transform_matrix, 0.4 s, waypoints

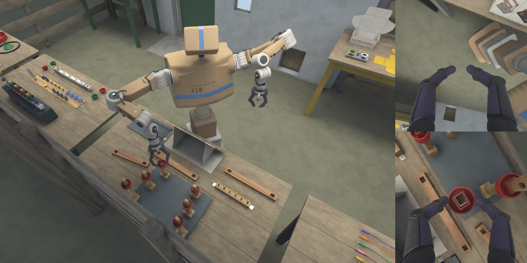R 418 -389 1035, 42 4 -91, 9 -100 0, 50, tips 0 -33 146, 0 33 146. L 307 260 1204, 2 4 -100, -53 -85 -5, 20, tips 0 19 146, 0 -18 147. Base. Camera 1141 -334 2200, -60 15 -79, 29 96 -4
right matrix: 0.905 0.090 0.416 0.418 0.082 -0.996 0.038 -0.389 0.418 0.000 -0.908 1.035; gripper: 0.050; thumb: 0.000 -0.033 0.146; index: 0.000 0.033 0.146
left matrix: 0.850 -0.526 0.023 0.307 -0.527 -0.849 0.041 0.260 -0.002 -0.047 -0.999 1.204; gripper: 0.020; thumb: 0.000 0.019 0.146; index: 0.000 -0.018 0.147
base: 0.000 0.000 0.000

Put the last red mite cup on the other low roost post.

right matrix: 0.902 0.090 0.422 0.419 0.080 -0.996 0.042 -0.389 0.424 -0.004 -0.905 1.028; gripper: 0.035; thumb: 0.000 -0.022 0.144; index: 0.000 0.016 0.142
left gripper: 0.021; index: 0.000 -0.019 0.147
